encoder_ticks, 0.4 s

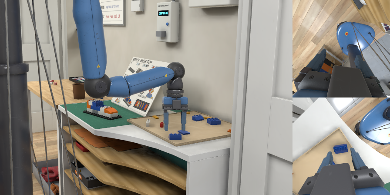R joints 41 -2 105 -7 -106 107, 317 -454 53, -11 -6 -99, -51 86 0, 58. L joints 10 -48 143 0 -100 -10, 134 225 100, -9 -1 -100, 0 -100 1, 94. Torso joints 697. Base. Camera -1000 -957 451, 88 42 -19, 43 -90 1
2511,2030,3241,1970,846,3264,58,2159,1501,3677,2048,909,1937,94,697,0,0,2048

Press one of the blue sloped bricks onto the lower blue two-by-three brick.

2516,2030,3198,1971,890,3265,58,2159,1501,3677,2048,909,1936,94,697,0,0,2048
